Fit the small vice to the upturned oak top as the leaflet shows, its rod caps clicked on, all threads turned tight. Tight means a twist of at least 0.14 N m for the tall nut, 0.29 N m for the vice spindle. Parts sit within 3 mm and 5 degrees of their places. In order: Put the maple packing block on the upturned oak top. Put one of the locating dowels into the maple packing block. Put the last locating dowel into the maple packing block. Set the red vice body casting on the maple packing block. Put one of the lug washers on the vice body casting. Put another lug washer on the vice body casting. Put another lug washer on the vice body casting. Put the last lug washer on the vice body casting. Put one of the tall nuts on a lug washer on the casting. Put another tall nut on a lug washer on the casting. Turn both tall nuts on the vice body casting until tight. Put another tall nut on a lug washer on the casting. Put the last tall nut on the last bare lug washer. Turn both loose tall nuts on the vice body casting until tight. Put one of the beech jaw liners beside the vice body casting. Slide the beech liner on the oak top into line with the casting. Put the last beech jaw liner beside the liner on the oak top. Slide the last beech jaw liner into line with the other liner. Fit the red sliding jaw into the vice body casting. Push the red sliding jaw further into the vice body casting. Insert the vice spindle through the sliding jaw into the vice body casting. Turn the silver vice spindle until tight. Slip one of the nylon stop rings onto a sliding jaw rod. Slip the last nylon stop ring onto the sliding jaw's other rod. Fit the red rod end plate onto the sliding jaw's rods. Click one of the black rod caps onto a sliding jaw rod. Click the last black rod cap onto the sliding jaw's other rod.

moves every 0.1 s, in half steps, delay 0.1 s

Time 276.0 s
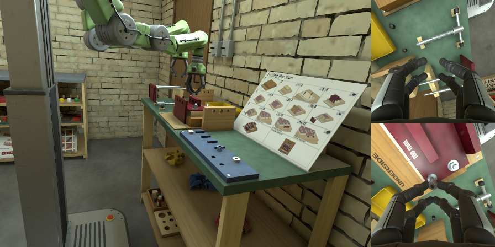C516 R516541542501600499402501520012t519486646i518514646m482505647r482494646e468483482 L494525593500600500400500499024t518520646i518480647m482480647r482519646e432482550

hold
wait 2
R499498494
R500498493
hold
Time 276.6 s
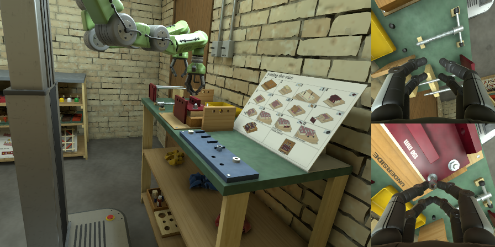C516 R516541542501600499402501520012t519486646i518514646m482504647r482494646e468483481 L494525593500600500400500499024t518520646i518480647m482480647r482519646e432482550

hold
hold
R498500496
R499504494
hold
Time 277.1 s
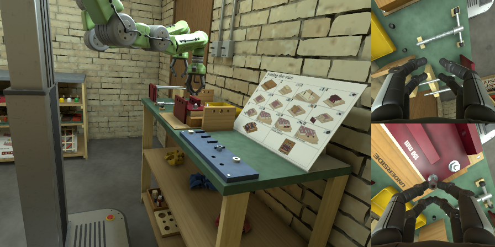C516 R517542541501600499402501520012t519486646i518514646m482504647r482494646e468484481 L494525593500600500400500499024t518520646i518480647m482480647r482519646e432482550

Rt500512495i500485494
hold
hold
hold
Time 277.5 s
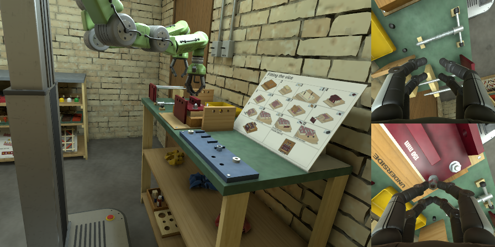C516 R517542541501600499402501520012t519486646i518514646m482504647r482494646e468484481 L494525593500600500400500499024t518520646i518480647m482480647r482519646e432482550

R497498498500498500500
hold
R497502498
R498508496
R498512496
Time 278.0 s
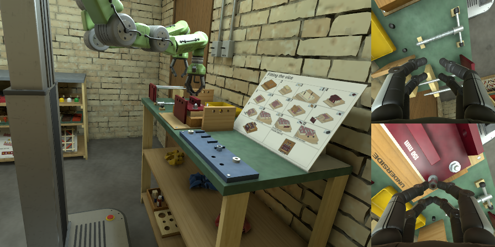C516 R516543541501600499402501519012t519486646i518514646m482505647r482494646e467484481 L494525593500600500400500499024t518520646i518480647m482480647r482519646e432482550

R498512496
R498514496
R498514496501500498500
hold
